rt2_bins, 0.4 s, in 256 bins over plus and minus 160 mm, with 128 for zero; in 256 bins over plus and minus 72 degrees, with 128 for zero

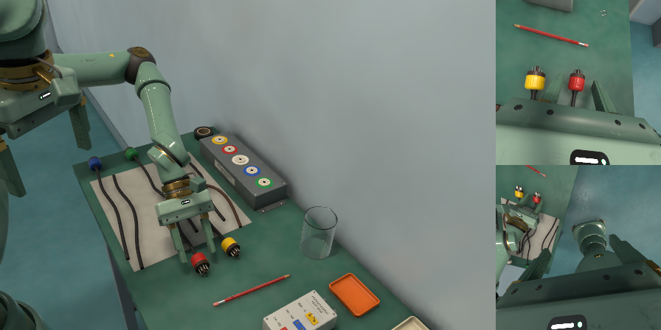R 405 73 1199, 0 0 -100, 0 -100 0, 110. L 518 251 891, 53 -42 -74, -62 -78 0, 52. Camera 822 -233 1525, -31 75 -58, 92 40 3

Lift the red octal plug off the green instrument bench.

0 128 128 128 128 128 128 0 128 128 115 128 128 128 134
